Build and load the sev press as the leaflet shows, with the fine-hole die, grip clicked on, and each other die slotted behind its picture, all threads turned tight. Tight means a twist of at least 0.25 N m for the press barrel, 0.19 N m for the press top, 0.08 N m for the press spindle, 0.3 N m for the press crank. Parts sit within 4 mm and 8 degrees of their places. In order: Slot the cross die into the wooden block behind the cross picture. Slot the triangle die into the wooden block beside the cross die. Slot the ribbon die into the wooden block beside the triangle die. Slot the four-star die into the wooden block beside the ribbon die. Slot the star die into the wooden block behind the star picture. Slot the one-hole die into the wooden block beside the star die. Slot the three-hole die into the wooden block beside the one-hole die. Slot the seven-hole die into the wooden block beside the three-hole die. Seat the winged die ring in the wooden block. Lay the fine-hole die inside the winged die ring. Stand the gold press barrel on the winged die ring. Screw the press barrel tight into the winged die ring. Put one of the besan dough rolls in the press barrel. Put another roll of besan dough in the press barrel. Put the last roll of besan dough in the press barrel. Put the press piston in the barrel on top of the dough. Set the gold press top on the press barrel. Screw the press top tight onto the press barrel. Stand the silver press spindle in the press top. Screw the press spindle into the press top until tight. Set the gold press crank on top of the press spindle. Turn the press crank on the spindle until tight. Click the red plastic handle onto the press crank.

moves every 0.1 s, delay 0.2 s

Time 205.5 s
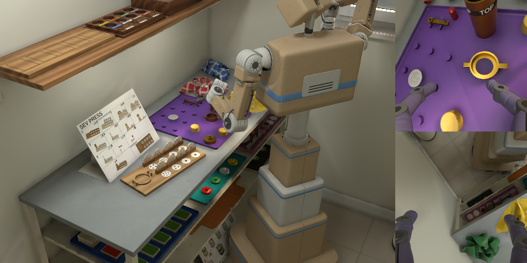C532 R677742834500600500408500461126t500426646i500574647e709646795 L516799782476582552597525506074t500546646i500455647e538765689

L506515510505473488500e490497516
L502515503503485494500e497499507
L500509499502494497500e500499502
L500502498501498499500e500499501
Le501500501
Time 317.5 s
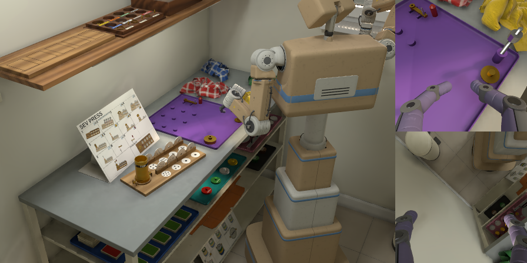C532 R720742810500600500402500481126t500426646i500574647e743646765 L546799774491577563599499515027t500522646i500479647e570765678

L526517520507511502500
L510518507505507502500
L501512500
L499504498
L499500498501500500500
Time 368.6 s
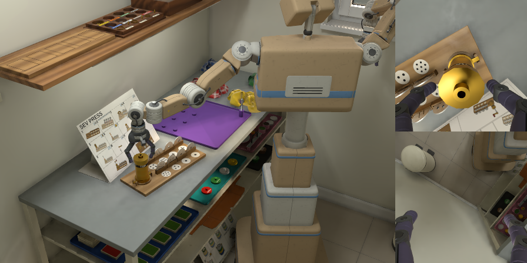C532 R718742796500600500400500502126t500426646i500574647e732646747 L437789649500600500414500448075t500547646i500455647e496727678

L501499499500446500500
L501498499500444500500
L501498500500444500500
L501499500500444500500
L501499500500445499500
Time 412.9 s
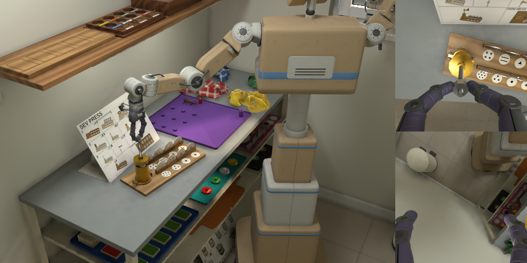C532 R718720796500600500400500502126t500426646i500574647e731624747 L437762649500600500570500572015t500515645i500484646e495710683

L501498499500558500500
L501498499500558500500
L501498499501557500500
L501498499501557500500
L501498499500557500500
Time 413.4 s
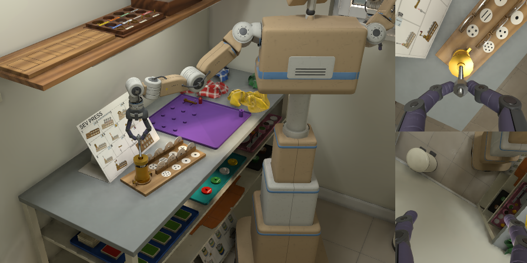C532 R718720796500600500400500502126t500426646i500574647e731623747 L437762649500600500596500473015t500515645i500484646e495709681

L501498499500558501500
L501498499500556500500
L501498499500558500500
L500498500500557500500
L501498500500556500500
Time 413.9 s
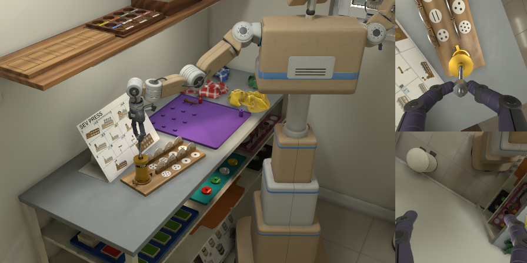C532 R718720796500600500400500502126t500426646i500574647e731623747 L437762649500600500533500406015t500515645i500484646e495706679

L501498499500558500500
L501498499500558500500
L501497500499555501500
L501497500499548501500
L501498500500538500500
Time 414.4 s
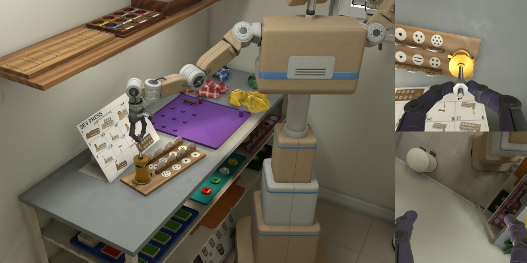C532 R718720796500600500400500502126t500426646i500574647e731623747 L437762649500600500427500431015t500515645i500484646e495706679

L501497500500522500500
hold
hold
hold
hold
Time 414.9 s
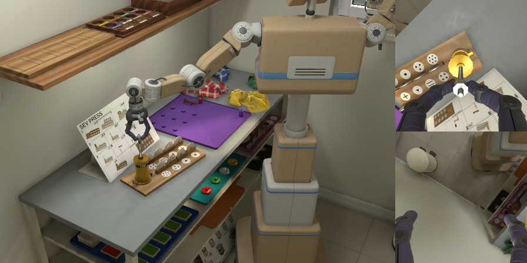C532 R718720795500600500400500502126t500426646i500574647e731624747 L437762649500600500408500462015t500515645i500484646e495706679

hold
L501496500
hold
L501496501
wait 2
Lt500482492i500528487
Lt500494498i500510497
Lt500501500i500499500
Lt500503500i500497500
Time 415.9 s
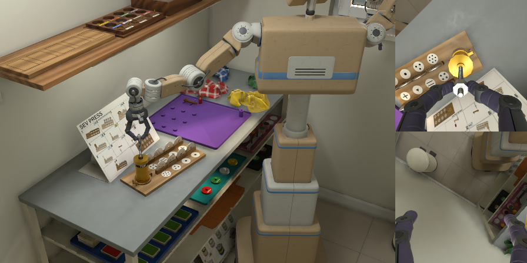C532 R718720795500600500400500502126t500426646i500574647e731624747 L437762649500600500408500462016t500516645i500483646e495706679

Lt500504499i500495499
Lt500506500i500495500
hold
hold
hold
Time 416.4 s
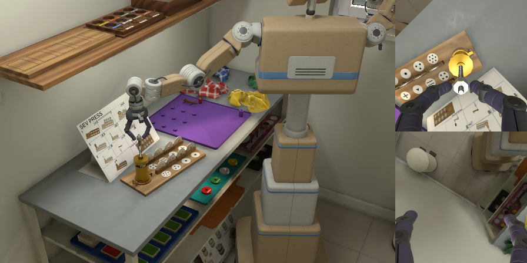C532 R718720796500600500400500502126t500426646i500574647e731623747 L437762650500600500408500462030t500523646i500477647e495706679

L503498499500503500500
L503498499500504500500
L502498499500489500500e502506504
L502498499500470500500
L502498499500456500500
L501499499500448500500
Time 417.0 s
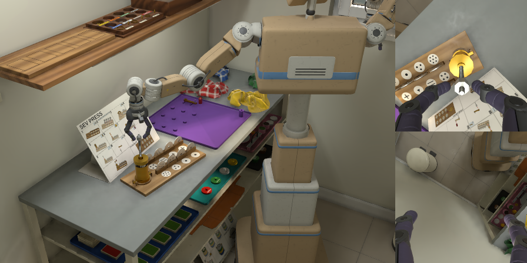C532 R718720796500600500400500502126t500426646i500574647e731623747 L437761649500600500412500453030t500524646i500477647e495708681

L501499499500445500500
L501499499500444500500
L501498499500444500500
L501498500500446500500
L501499500500445500500
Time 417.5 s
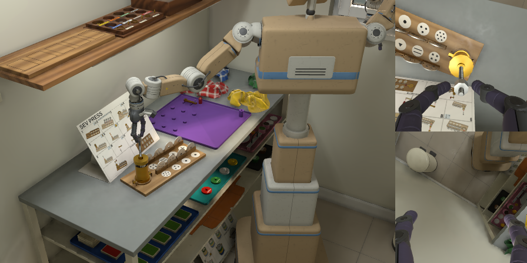C532 R718720796500600500400500502126t500426646i500574647e731623747 L437761649500600500490500400031t500524646i500477647e496710683

L501499500500446500500
L501498499500445500500
L501498499500445500500
L501499499500445500500
L501499499500445500500e491488503
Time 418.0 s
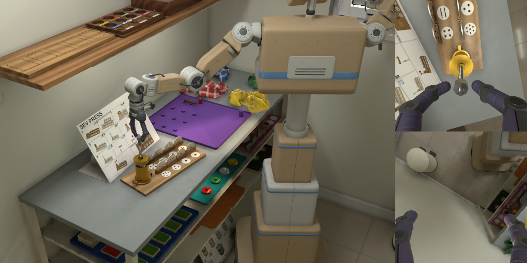C532 R718720796500600500400500502126t500426646i500574647e731623747 L437761649500600500580500441031t500524646i500477647e494709684

L501498499500446500500
L502498499500445500500
L502498500501445500500
L501498500500444500500e489482503
L501498500500444500500
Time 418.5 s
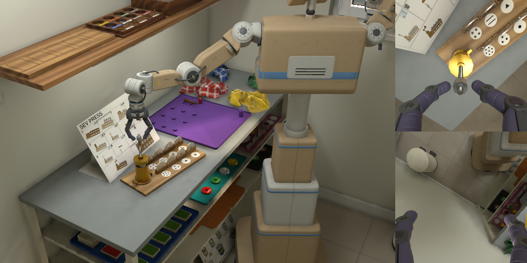C532 R718720796500600500400500502126t500426646i500574647e731623747 L437762649499600500593500538031t500524646i500477647e490703686

L501498499500445500500e495491502
L501498499500445500500e499498499
L501498499500446500500e500500499
L501499499501445500500e500500500
L501499499501445500500e500500500
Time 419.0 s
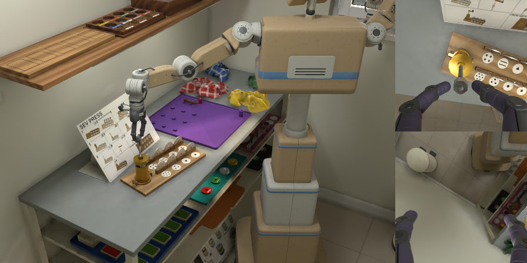C532 R718720796500600500400500502126t500426646i500574647e731623747 L437761649500600500504500600031t500524646i500477647e487698687

L501498499500445500500e500500500
L501498499500446500500e500500501
L501499500500453500500e500500500
L501499500500465500500
L501498499500480500500
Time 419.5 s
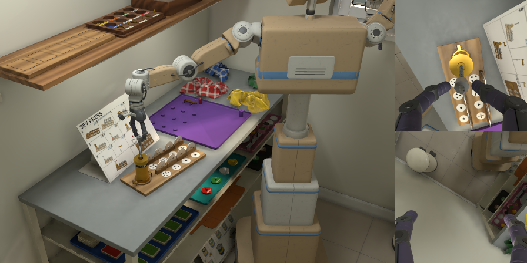C532 R718720796500600500400500502126t500426646i500574647e731623747 L437761649500600500424500565031t500524646i500477647e487698687

L502498499500492500500
L502499499500499500500
hold
hold
hold
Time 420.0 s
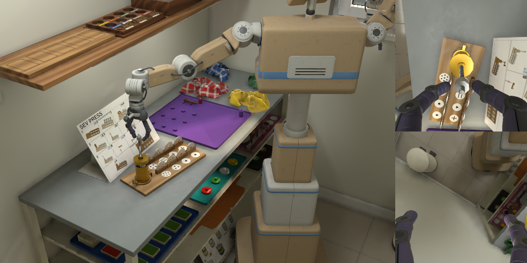C532 R718720796500600500400500502126t500426646i500574647e731623747 L437761649500600500410500544031t500524646i500477647e487697687

hold
L501499499
L501500499
hold
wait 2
Lt500496500i500505500
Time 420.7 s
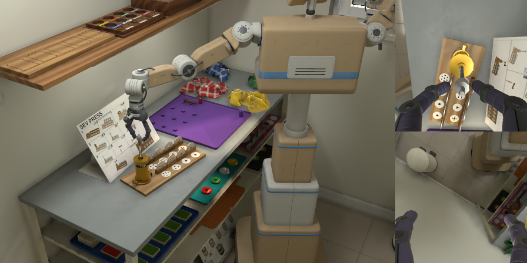C532 R718720796500600500400500502126t500426646i500574647e731623747 L437762649500600500410500544031t500524646i500477647e487697687

hold
Lt500496500i500505500
Lt500496500i500505500
Lt500496500i500505500
Lt500501500i500505500
Lt500496498i500507497
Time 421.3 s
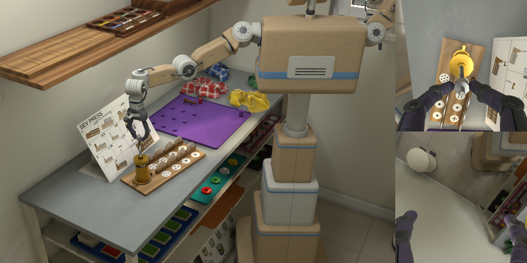C532 R718720796500600500400500502126t500426646i500574647e731623747 L437762649500600500410500544019t500519646i500483647e487697687

Lt500485494i500521490
Lt500476489i500532482
Lt500474488i500534480
Li500534480
L501499499
L501499499500508500500t500476488i500535480
L501499499500524500500
L501499499500538500500
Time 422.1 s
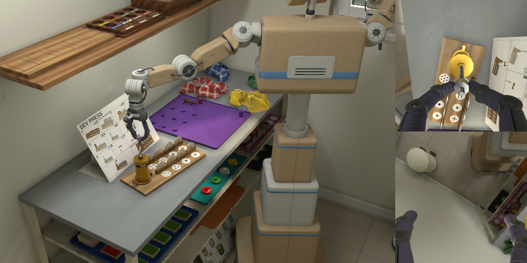C532 R718720796500600500400500502126t500426646i500574647e731623747 L437762649500600500412500548015t500517645i500485646e487698687

L501499499500548500500
L501499499500554500500
L501499499500556501500
L501499499501555501500
L501499499501556500500
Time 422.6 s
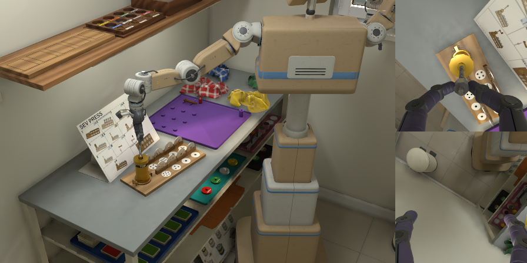C532 R718720796500600500400500502126t500426646i500574647e731623747 L437762649500600499492501600015t500517645i500485646e491705685

L501499499500554500500
L501499499500554501500
L501499499500555501500
L501499499500554500500
L502499499500555500500
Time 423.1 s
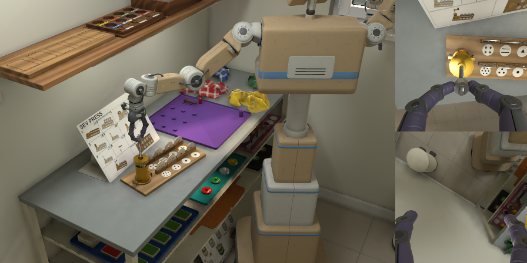C532 R718720796500600500400500502126t500426646i500574647e731623747 L437762649500600499575501566015t500517645i500485646e495710684

L502499499501556500500
L502499499501554500500
L501499500500555500500
L502499499500555500500
L502499499500555500500
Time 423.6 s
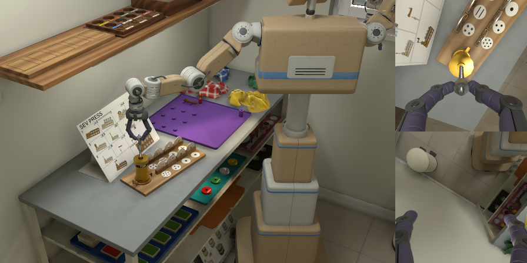C532 R718720796500600500400500502126t500426646i500574647e731623747 L437762649500600500592500460015t500516645i500485646e496709682

L501499499500554500500
L501499499500555500500
L502499499500554500500e499496496
L502499499500555500500
L501499499500555500500
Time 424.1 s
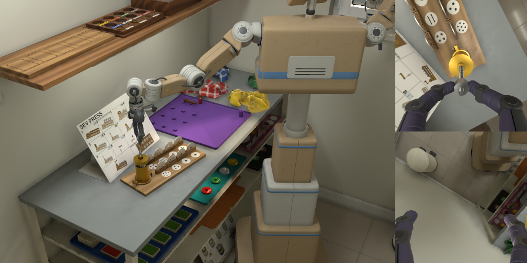C532 R718720796500600500400500502126t500426646i500574647e731623747 L437762649500600500523500403015t500517645i500485646e495706679

L501499499500555500500
L502499499500555500500
L502499499500556500500
L501499499500551500500
L501499499500541500500
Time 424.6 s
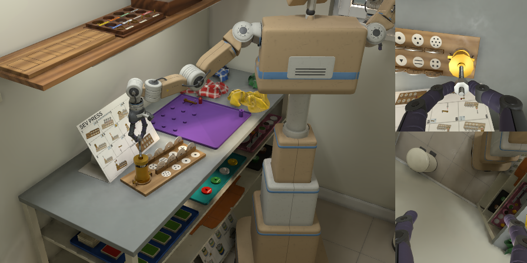C532 R718720796500600500400500502126t500426646i500574647e731623747 L437763650500600500423500437015t500517645i500485646e495706679

L501499499499528501500
L501499499499513501500
hold
hold
Lt500482492i500528486
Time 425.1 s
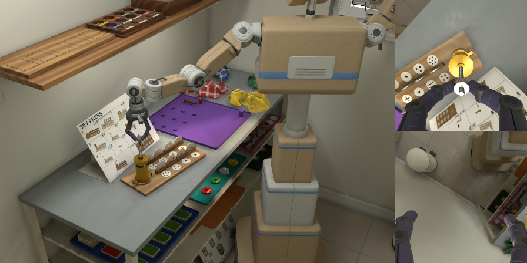C532 R718720796500600500400500502126t500426646i500574647e731623747 L437763650500600499406499466017t500518645i500484646e495706679

Lt500494498i500510497
Lt500501500i500499500
Lt500503500i500497500
Lt500505500i500496500
Lt500506500i500493500
Lt500503500
Li500497500
hold
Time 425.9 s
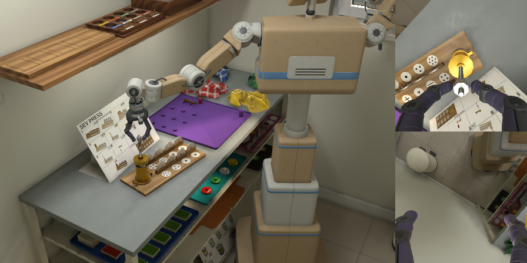C532 R718720796500600500400500502126t500426646i500574647e731623747 L437763649500600500406499466030t500524646i500477647e495706679

L502498499501497500500
L502498499501492500500
L502498499500480500500t500500501
L502498499500467500500
L502499500500456500500
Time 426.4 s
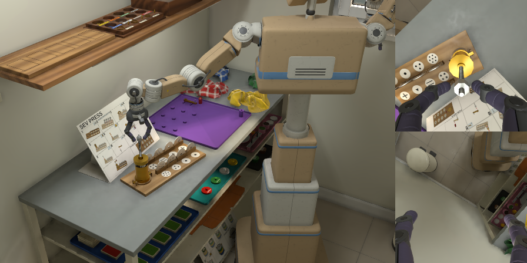C532 R718720796500600500400500502126t500426646i500574647e731623747 L437763649500600500416500446030t500524646i500477647e495707680

L501499500500449500500
L501498499500446500500
L501498499500445500500
L501499500500445500500
L501499500500445500500
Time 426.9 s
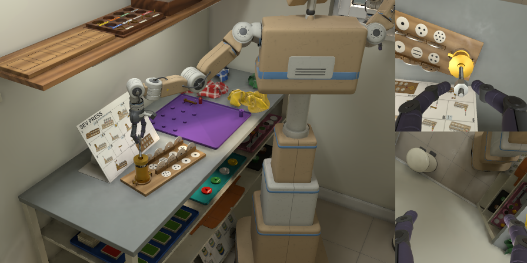C532 R718720796500600500400500502126t500426646i500574647e731623747 L437763649499600500486500401030t500524646i500477647e496710683

L501499499501444500500
L501498499501445500500
L501498499500445499500
L501498500500445499500e493491503
L501499500500445500500
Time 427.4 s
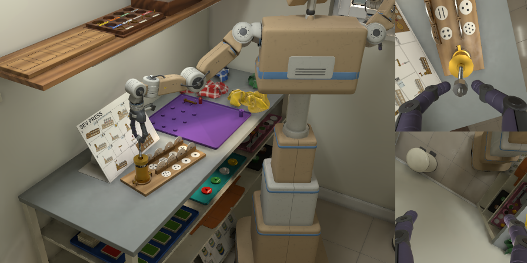C532 R718720796500600500400500502126t500426646i500574647e731623747 L437763649500600500578500437030t500524646i500477647e495710684

L501499499500445500500
L501498499500444500500
L501498499500445500500e489484504
L501498499500445500500
L501498499500445499500
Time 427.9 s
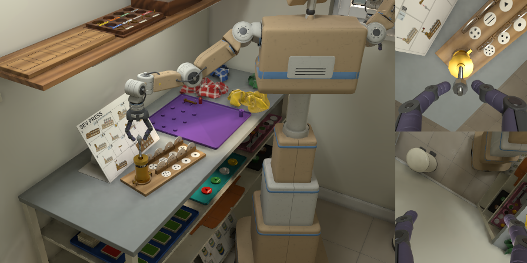C532 R718720796500600500400500502126t500426646i500574647e731623747 L437763649499600500589501545030t500524646i500477647e490704686

L501498500500446499500e493488502
L501498500500444500500e497496501
L502499499500444500500e500501500
L502498499500444500500e500500500
L501498499500445500500e500500500
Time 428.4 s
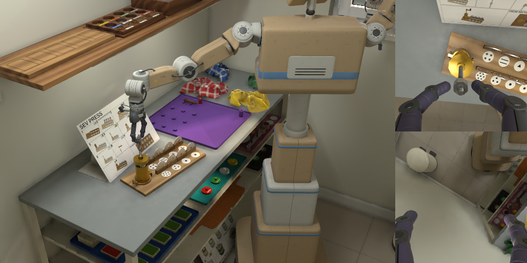C532 R718720796500600500400500502126t500426646i500574647e731623747 L437763649500600500518500598030t500524646i500477647e488699686

L501499499500445500500e500499500
L501499499500445500500e500499500
L501498500500446501500e500501500
L501499500500454501500e500501500
L501499499501464500500e501502500
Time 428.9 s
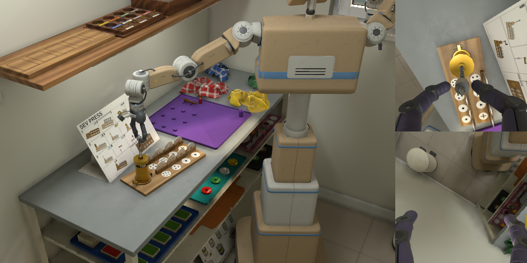C532 R718720796500600500400500502126t500426646i500574647e731623747 L437763649499600500420500560030t500524646i500477647e488699687

L501499499501480500500
L502499499500493500500
L501498499
hold
hold
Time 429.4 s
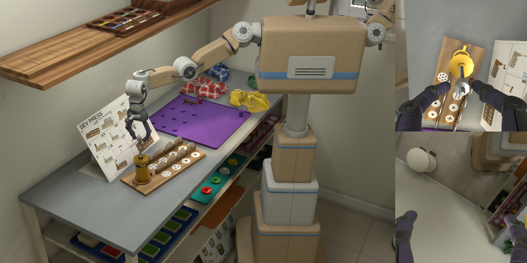C532 R718720796500600500400500502126t500426646i500574647e731623747 L437763649500600500407500538030t500524646i500477647e488699686

Lt500494500i500505500
hold
Lt500494500i500505500
Lt500499499i500505500
Li500505500
Li500505500
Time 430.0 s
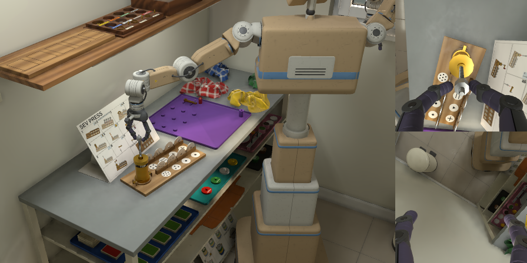C532 R718720796500600500400500502126t500426646i500574647e731623747 L437763649500600500407500538020t500519647i500482647e488699686

Lt500489496i500512495
Lt500479492i500525488
Lt500472487i500534480
L501499500
L501499500500503500500i500535479
L501499500500516500500
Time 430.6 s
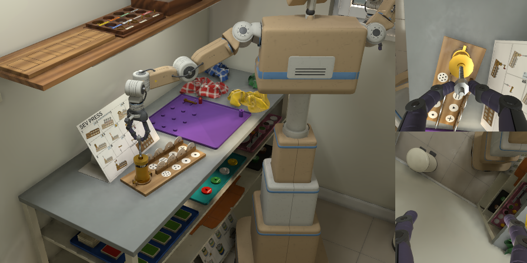C532 R718720796500600500400500502126t500426646i500574647e731623747 L437763649500600500408500538015t500516646i500485646e488699687

L501499500500531500500
L501499499500544500500
L501499499500552500500
L501499500500555501500
L501499499500555501500
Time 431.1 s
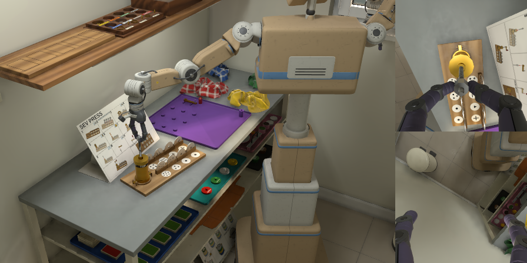C532 R718720796500600500400500502126t500426646i500574647e731623747 L437763649500600500456501590015t500516646i500485646e490704686

L501499499500554500500
L501499500500555500500
L501499500501555500500
L501499499501555500500
L501499499500555501500
